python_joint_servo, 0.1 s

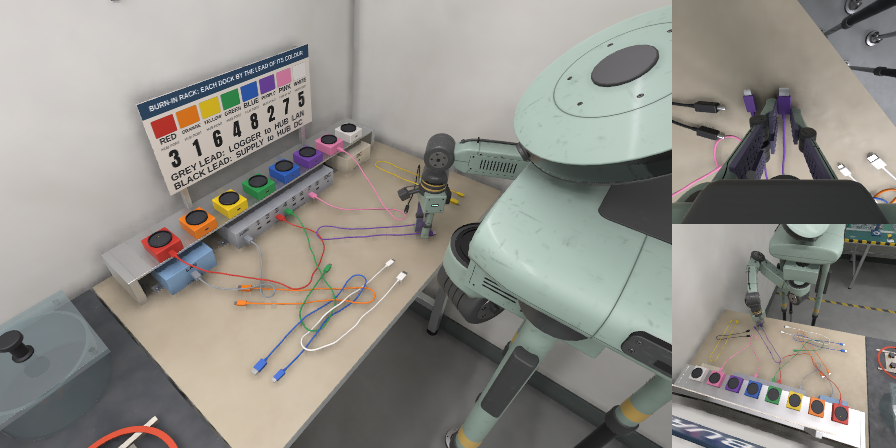R joints 117 106 -73 139 114 -88 160, 442 -206 870, 0 0 -100, -68 73 0, 15. Torso joints 580. Base. Camera 123 525 1582, 49 -56 -67, -76 -66 -1
arm.servo_j([2.049, 1.857, -1.272, 2.417, 1.982, -1.545, 2.800])
arm.gripper.move(0.015)
torso.move(0.580)
base.move(0.000, 0.000, 0.000)

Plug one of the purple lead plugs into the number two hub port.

arm.servo_j([2.050, 1.861, -1.261, 2.413, 1.992, -1.550, 2.798])
arm.gripper.move(0.008)
